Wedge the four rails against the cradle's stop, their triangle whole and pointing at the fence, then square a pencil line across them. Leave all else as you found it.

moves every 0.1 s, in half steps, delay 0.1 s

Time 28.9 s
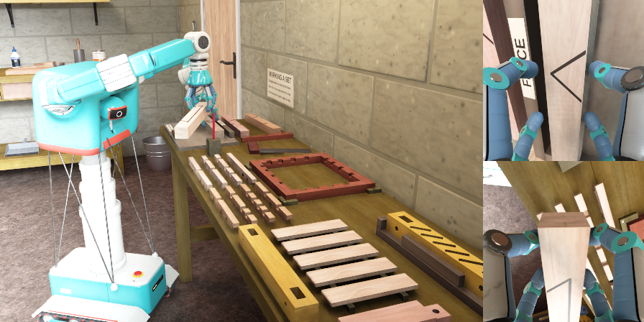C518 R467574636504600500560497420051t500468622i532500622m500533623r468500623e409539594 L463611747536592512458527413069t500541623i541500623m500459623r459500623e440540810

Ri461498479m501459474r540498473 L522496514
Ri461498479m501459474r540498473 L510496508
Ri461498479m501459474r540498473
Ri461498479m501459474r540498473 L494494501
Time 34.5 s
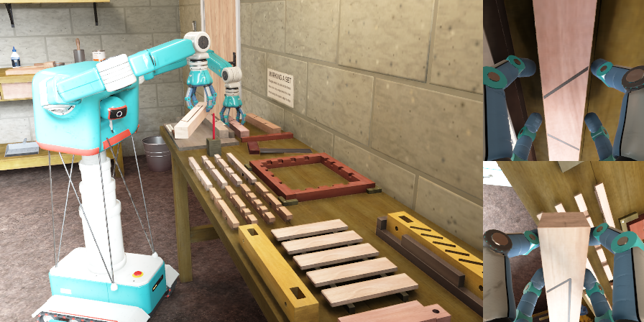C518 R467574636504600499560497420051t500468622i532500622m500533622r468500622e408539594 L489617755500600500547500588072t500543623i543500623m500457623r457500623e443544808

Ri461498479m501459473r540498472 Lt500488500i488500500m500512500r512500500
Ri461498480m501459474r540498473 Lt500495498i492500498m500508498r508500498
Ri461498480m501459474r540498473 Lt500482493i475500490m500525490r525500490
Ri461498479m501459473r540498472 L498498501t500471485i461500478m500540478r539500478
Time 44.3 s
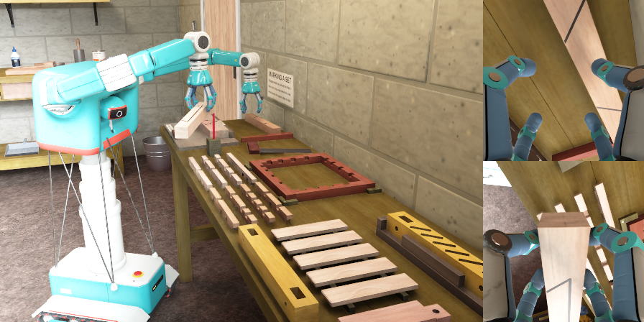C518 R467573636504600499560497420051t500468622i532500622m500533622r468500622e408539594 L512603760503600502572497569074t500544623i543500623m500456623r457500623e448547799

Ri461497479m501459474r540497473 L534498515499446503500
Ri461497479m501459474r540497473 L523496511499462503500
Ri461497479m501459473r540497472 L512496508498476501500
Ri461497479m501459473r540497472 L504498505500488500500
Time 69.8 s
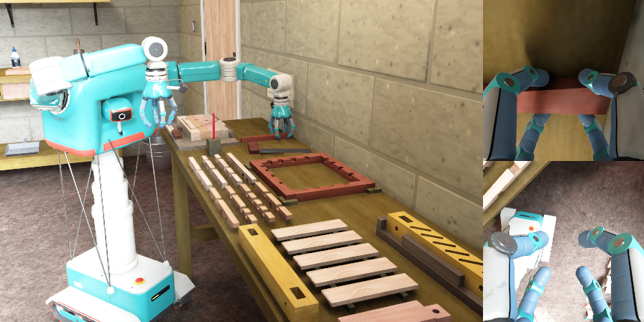C518 R439575588501600501409501459043t500471623i529500623m500528623r472500623e370538570 L540621713503600501546497589045t500529624i528500623m500471623r469500624e487558763

Lt500475487i470500483m500530483r535500481
Lt500468481i462500473m500539473r543500471
Lm500537475
L498490501i464500475
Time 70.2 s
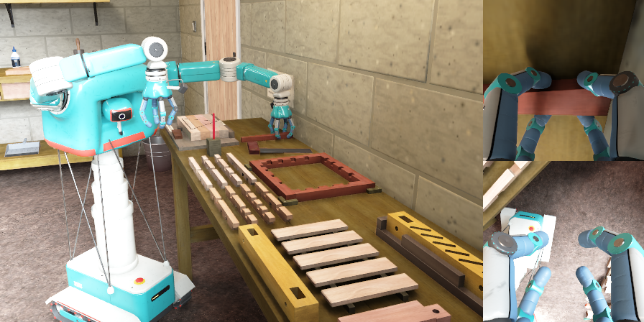C518 R439575588501600501409501459043t500471623i529500623m500528623r472500623e370538570 L540621713503600502546497589040t500527622i525500622m500474622r471500623e487558763

L498476501t500471483
L493460499
L485446496500504500500e495468509
L473438490500510500500
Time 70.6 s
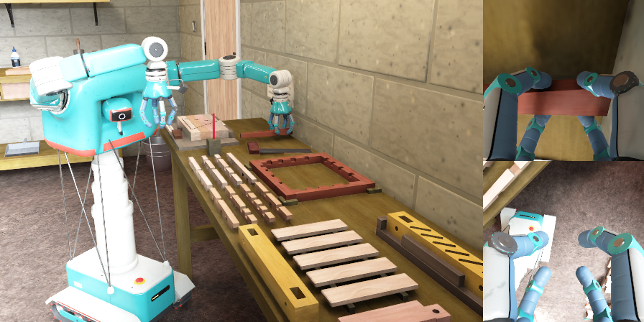C518 R439575588501600501409501459043t500471623i529500623m500528623r472500623e370538570 L540617712503600502546497589040t500527622i525500622m500474622r471500623e487556764

L458434484500514500500
L438438476500524500500
L417440468501536502500
L400452460499548503500
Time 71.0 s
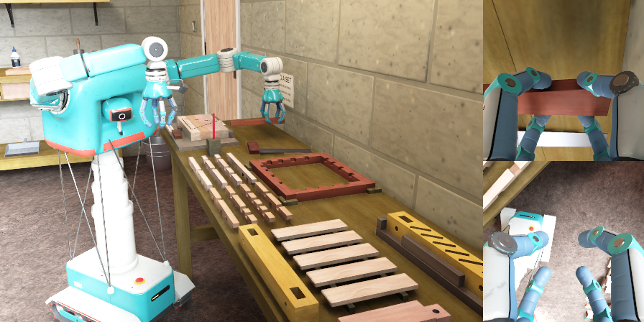C518 R439575588501600501409501459043t500471623i529500623m500528623r472500623e370538570 L529602708503600501559497580040t500527622i525500622m500474622r471500623e486548767

L390472456498560501500
L385488456500566500500m499537475r542501472
L384494454501568502500i464501476m499537475r542501472
L383496452501568502500i464501476m499537475r542501472
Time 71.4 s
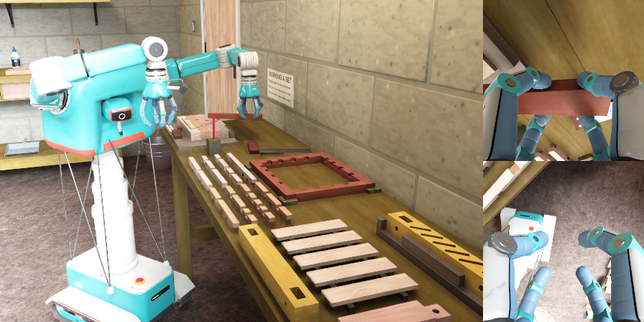C518 R439575588501600501409501459043t500471623i529500623m500528623r472500623e370538570 L505597698503600500589498546040t500527622i525500622m500474622r471500623e484544769

L383496452499568503500i464501476m498537475r542501472
L384498454498568501500i464501476m498537475r542501472e504494461
L384498454498568501500i464501476m498537475r542501472e503492450
L384504454500564500500i464501476m498537475r542501472
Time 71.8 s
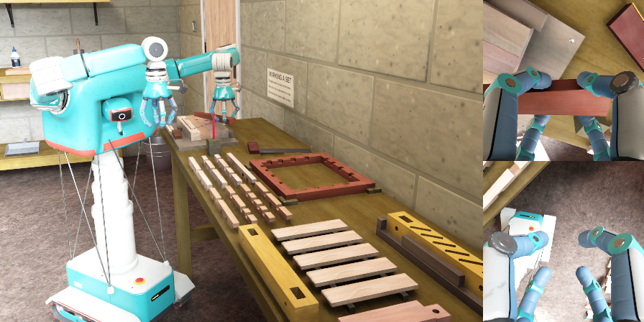C518 R439575588501600501409501459043t500471623i529500623m500528623r472500623e370538570 L480597688502600498600498496040t500527622i525500622m500474622r471500623e485543763

L389512454500556500500i464501476m498537475r542501472
L401520462498546501500i464501476m498537475r542501472
L420524469498536501500i464501476m498537475r542501472
L439522477500524500500i464501476m498537475r542501472
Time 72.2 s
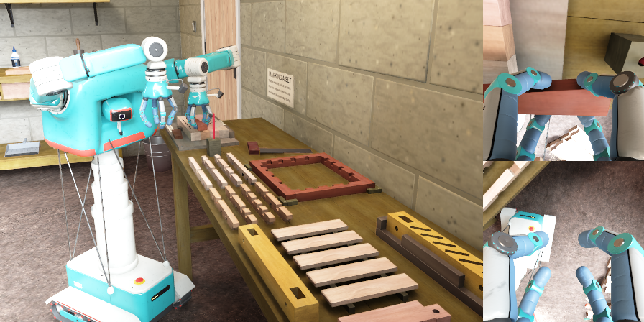C518 R439575587501600501409501459043t500471623i529500623m500528623r472500623e370538570 L457601679501600497590498457040t500527622i525500622m500474622r471500623e486544748

L460516485500514500500i464501476m498537475r542501472
L477508493498506501500i464501476m498537475r542501472
L490502498i464501476m497537475r542501472
L497498499500500500500i464501476m497537475r542501472
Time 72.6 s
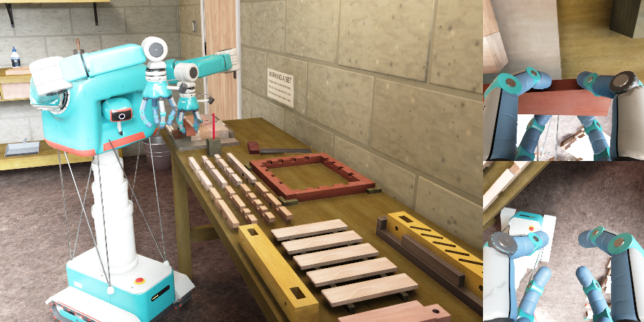C518 R439575588501600501409501459043t500471623i529500623m500528623r472500623e370538570 L449604676500600497586498449040t500527622i525500622m500474622r471500623e485546741

Li464501476m497537475r542501472
Li464501476m497537475r542501472
L499504503i464501476m497537475r542501472
L498514505i464501476m497537475r542501472
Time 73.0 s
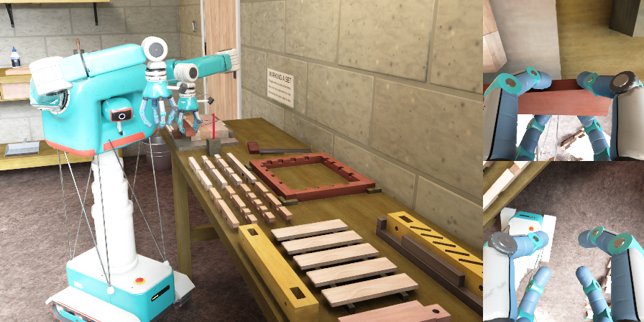C518 R439575588501600501409501459043t500471623i529500623m500528623r472500623e370538570 L449604675500600497586498449040t500527622i525500622m500474622r471500623e485546740

L495528509i464501476m497537475r542501472
L494542511i464501476m497537475r542501472
L494544511i464501476m497537475r542501471
L496536511i464501476m497537475r542501471
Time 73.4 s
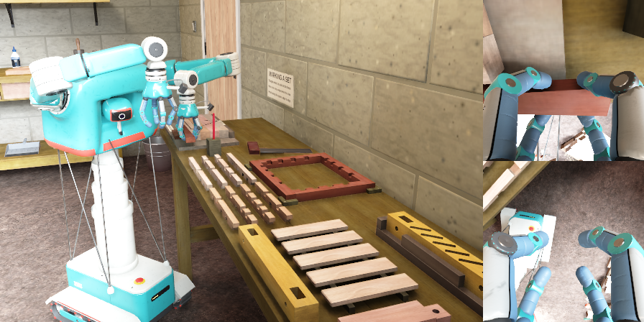C518 R439575588501600501409501459043t500471623i529500623m500528623r472500623e370538570 L449612677500600497586498449040t500527622i525500622m500474622r471500623e486550741

L495522513i465501476m497537475r542501471
L495510518i465502476m497537475r542501471
L496502515i465502476m497537475r542501471
Li465502476m497537475r542501471
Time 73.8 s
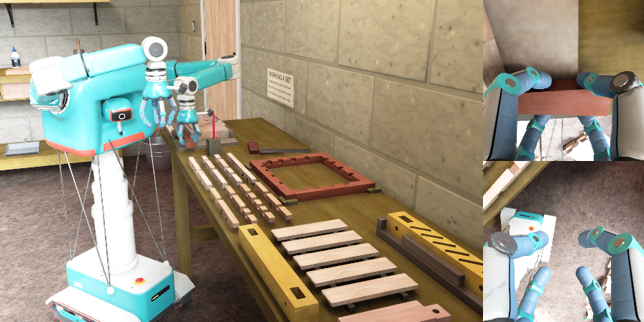C518 R439575588501600501409501459043t500471623i529500623m500528623r472500623e370538570 L448617680500600497586498449040t500527622i525500622m500474622r471500623e487554742

Li465502477m497537476r542501472
Li465502477m497537475r542501471
Li465502477m497537475r542502471
L499496503t500484493i480501491m498521490r525501489
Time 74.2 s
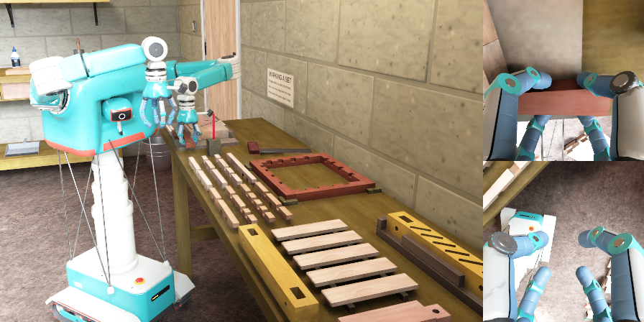C518 R439575587501600501409501459043t500471623i529500623m500528623r472500623e370538570 L448617681500600497586498449040t500527622i525500622m500474622r471500623e487554743

Lt500499500i499500500m500501500r501500500
L499498503t500501500i501500500m500499500r499500500
L497498503t500502500i502500500m500498500r498500500
L497490503t500503500i503500500m500497500r497500500
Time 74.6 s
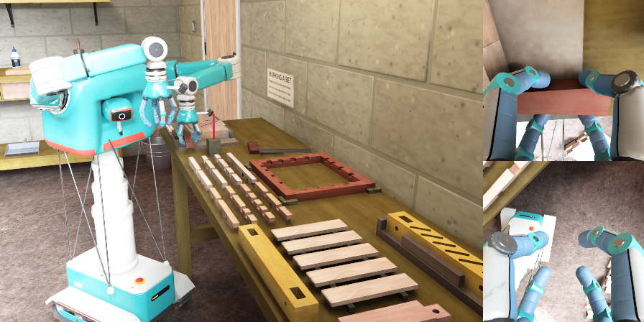C518 R439575588501600501409501459043t500471623i529500623m500528623r472500623e370538570 L448617681500600497586498449044t500530623i527500622m500472623r468500623e487554743

L498476501t500507500i510500500m500491500r493500500
L495468489510498502500t500512500i515500500m500486500r489500500
L490468474525496506500t500509500i511500500m500490500r492500500
L481474458538496511500t500504500r496500500
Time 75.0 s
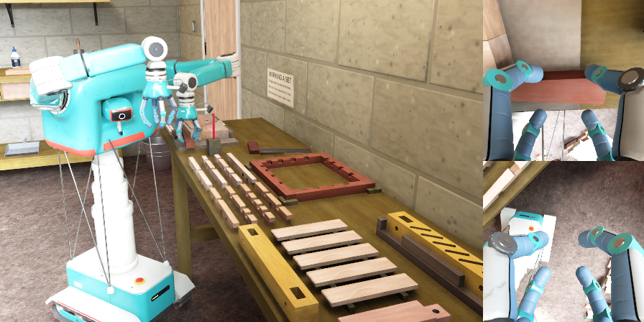C518 R439574588501600501409501459043t500471623i529500623m500528623r472500623e370538570 L447613680499600502586502450063t500539623i538500623m500462623r461500623e487552742

L474486448551494516500
L474504459545494512500r501500500
L482524484525498506500i500500501
L491526513
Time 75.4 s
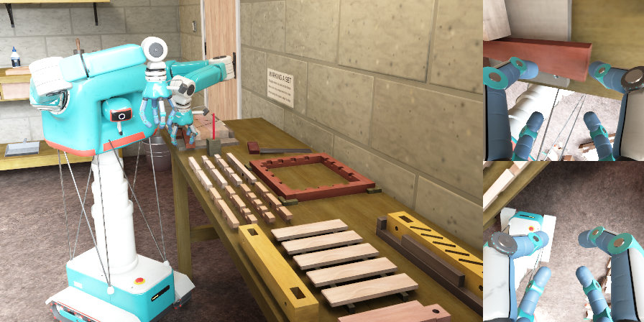C518 R439575587501600501409501459043t500471623i529500623m500528623r472500623e370538570 L443611672490594531587524457068t500541623i541500622m500459623r459500623e480552720

L492512530
L489502538
L487498543
L488498541
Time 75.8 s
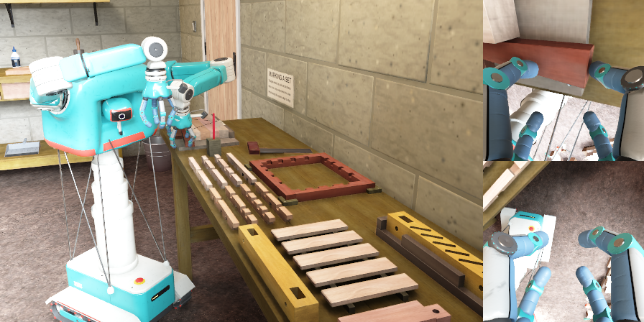C518 R439575587501600501409501459043t500471623i529500623m500528623r472500623e370538570 L440615678489593534587525457068t500541623i541500623m500459623r459500623e481554722

L491496533
L491496524
L492498521
L494498516
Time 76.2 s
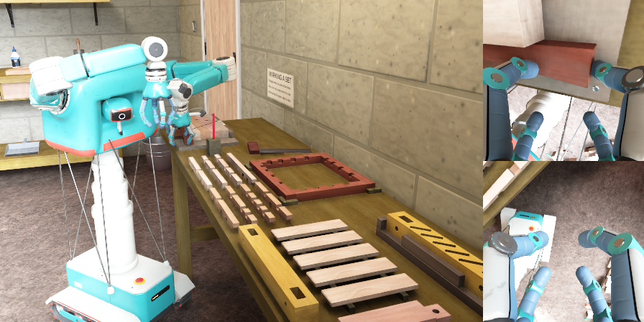C518 R439575587501600501409501459043t500471623i529500623m500528623r472500623e370538570 L439615684489594534587525457070t500543623i541500623m500459623r459500623e483553726

Lt500496500
L499500512t500494500
Lt500492500
Lt500491500
L497500512504496500500t500490500e502496504
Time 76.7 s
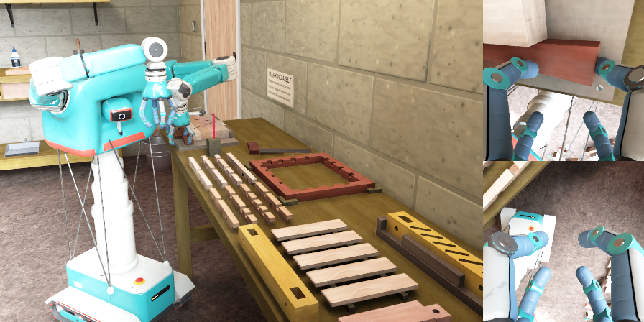C518 R439575587501600501409501459043t500471623i529500623m500528623r472500623e370538570 L438614684490594533586525456073t500546623i541500623m500459623r459500623e483553727

L497500517t500490500e499494503
L496500520t500488500
L495502522t500488499
L494502520t500489499
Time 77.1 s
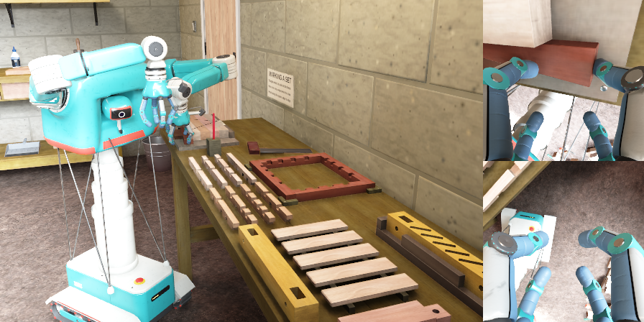C518 R439574588501600501409501459043t500471623i529500623m500528623r472500623e370536570 L438614686490594533587525457071t500544624i541500623m500459623r459500623e483552728

L493500523
L493500528t500486498
L494502529t500484498
L494502529t500482498
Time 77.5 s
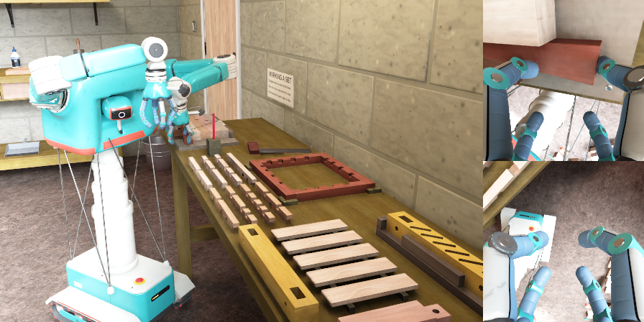C518 R439575587501600501409501459043t500471623i529500623m500528623r472500623e370537570 L437614687490594533586525456074t500547624i541500623m500459623r459500623e483552729

L495502531t500480497
L494502534t500478497
L498496505500500500500t500476497
Lt500473496
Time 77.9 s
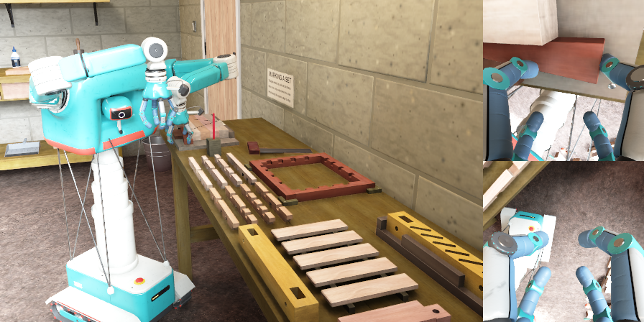C518 R439575587501600501409501459043t500471623i529500623m500528623r472500623e370537570 L437614687490594531586524454077t500550623i541500623m500459623r459500623e484551730

Lt500475495
Lt500476495
Lt500477495
Lt500477495
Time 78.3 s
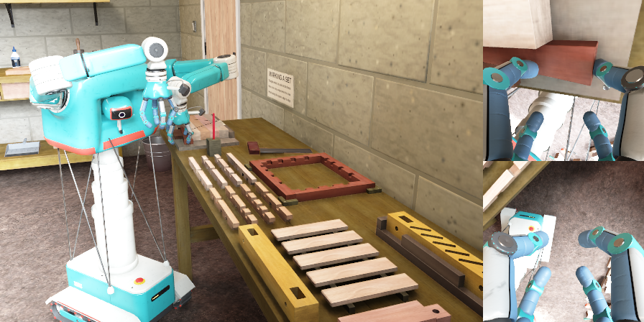C518 R439575587501600501409501459043t500471623i529500623m500528623r472500623e370537570 L438614686491595531585523453070t500543624i541500623m500459623r459500623e484551729

L492496510t500476494
L497496495
L504496470
L505484458t500480494
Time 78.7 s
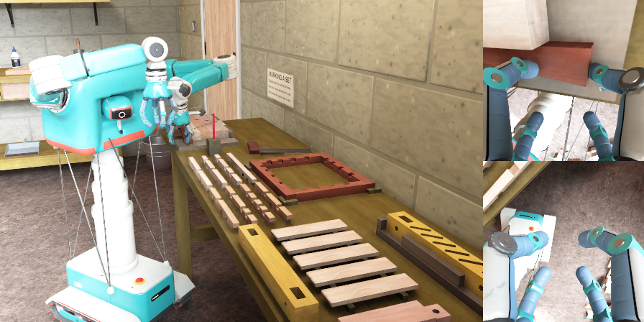C518 R439575588501600501409501459043t500471623i529500623m500528623r472500623e370537570 L438614685490594531586524454061t500534622i541500623m500459623r459500623e483552729

L508470461t500492497
L508474474t500513504
L502486490t500519505
Lt500517504
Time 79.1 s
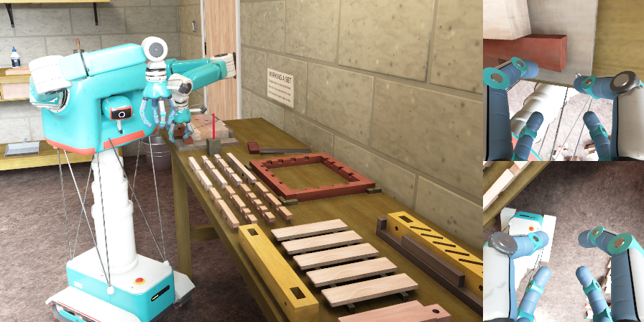C518 R439575587501600501409501459043t500471623i529500623m500528623r472500623e370537570 L440610678490594532586524455050t500523619i541500623m500459623r459500623e481550724

Lt500509502
hold
Lt500502500
hold
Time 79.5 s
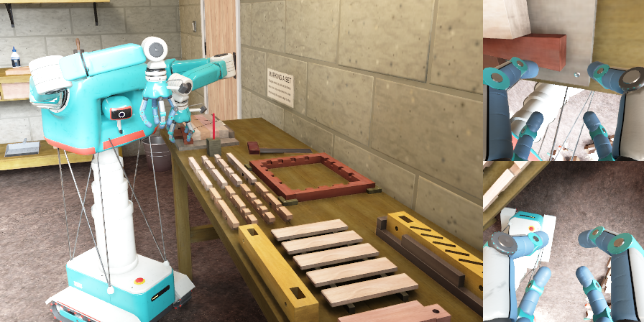C518 R439575588501600501409501459043t500471623i529500623m500528623r472500623e370537570 L440610678490594532586524455067t500540623i541500623m500459623r459500623e481550723

L499500503
hold
hold
hold
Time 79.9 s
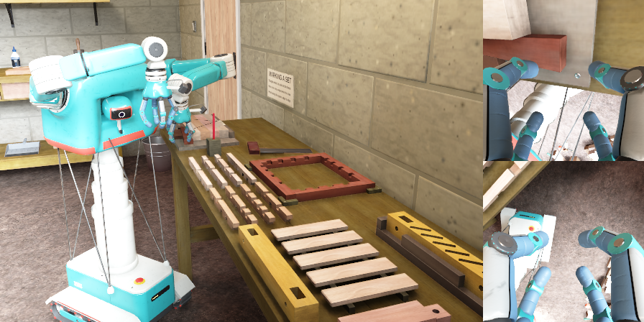C518 R439575588501600501409501459043t500471623i529500623m500528623r472500623e370537570 L440610678490594532586524455068t500541623i541500623m500459623r459500623e481550724

L500484500492500497500t500502500i502500500m500498501r498500500
L503468501484496494500
L521462512481482491500
L544464524481466487500
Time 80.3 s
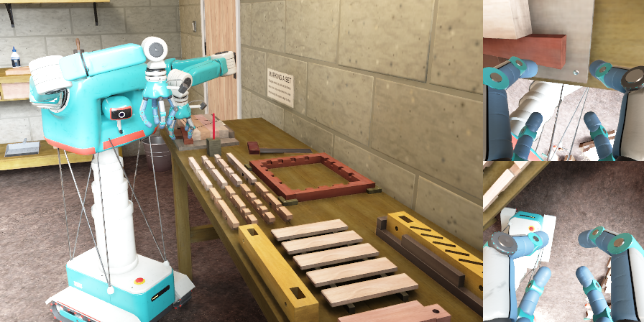C518 R439575587501600501409501459043t500471623i529500623m500528623r472500623e370537570 L441606678492597524588518455071t500542623i542500623m500457623r458500623e482548726

L573476535486446484500
L595490540491428486500
L613502534493422490500
L620506522494424492500
